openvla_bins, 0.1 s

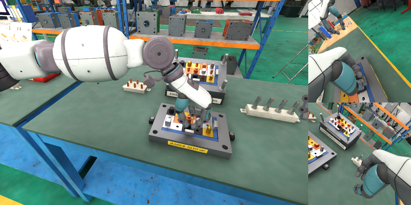R 416 45 357, 0 79 61, 11 -61 79, 23, tips 21 37 153, 33 79 155, 9 80 155. L 121 71 470, 2 81 59, -97 -14 21, 0, tips 23 -44 151, 25 -70 152, 9 -54 88. Base. Camera 425, 0 -79 -61

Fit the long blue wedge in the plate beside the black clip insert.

128 128 128 128 128 128 49 128 128 128 128 128 128 128 128 128 121 114 132 130 121 122 0 128 128 128 128 128 128 128 128 127 128 128 128
